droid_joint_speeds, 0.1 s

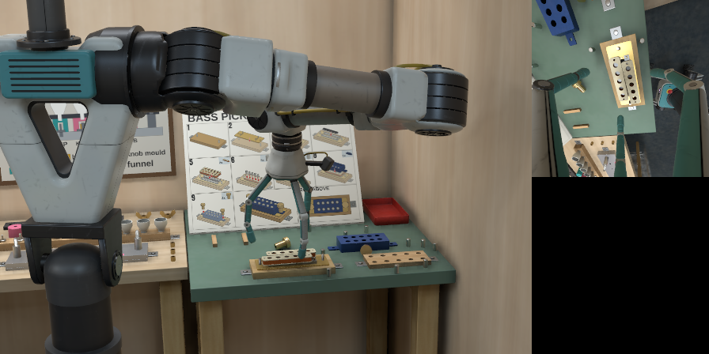R joints 62 72 -81 133 66 -78 -89, 440 -288 66, 10 3 -99, -87 48 -7, 128, tips 0 -72 200, 60 35 199, -60 35 200. Torso joints 439. Base. Camera -1154 -473 653, 95 13 -27, 13 -99 -3

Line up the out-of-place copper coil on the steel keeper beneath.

[0.07, -0.09, -0.01, -0.10, 0.14, -0.10, -0.82, 0.27, 0.000, 0.000, 0.000, 0.000, 0.000, 0.000, 0.000, 0.000, 0.000, 0.000, 0.000, 0.000, 0.00]
